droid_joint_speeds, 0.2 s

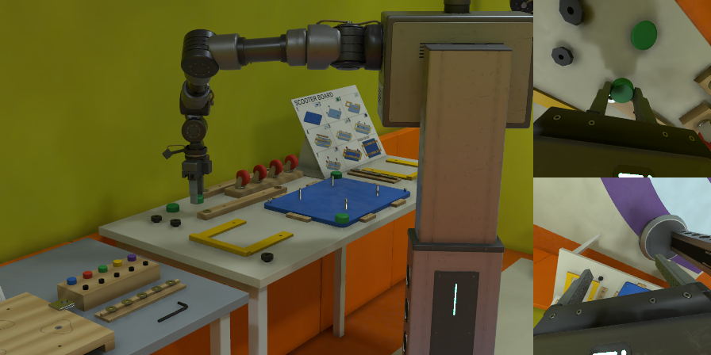R joints 128 34 -125 121 -65 20 -102, 461 -259 343, 0 0 -100, -100 -5 0, 110. L joints 75 90 -118 86 -47 3 -15, 260 690 55, 0 0 -100, 98 -21 0, 38. Torso joints 855. Base. Camera -1859 338 727, 96 7 -28, 7 -100 0

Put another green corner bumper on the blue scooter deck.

[0.00, -0.01, 0.00, -0.01, 0.00, 0.00, 0.00, 0.00, 0.07, 0.01, 0.25, 0.78, -0.37, -0.45, -0.19, 0.74, 0.000, 0.000, 0.000, 0.00]
